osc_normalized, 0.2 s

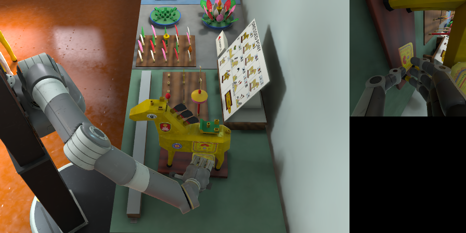R 464 -427 59, 67 46 -58, 49 32 81, 8, tips 0 -16 177, 30 15 179, 0 15 178, -30 15 178. Base. Camera -23 -949 1266, 35 52 -78, 82 -57 -1

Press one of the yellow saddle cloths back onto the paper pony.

[-0.015, -0.008, 0.023, 0.184, 0.089, -0.106, 0.89, 0.000, 0.000, 0.000, 0.000, 0.000, 0.000, 0.000, 0.000, 0.000, 0.000, 0.000, 0.000, 0.000, 0.000, 0.000]
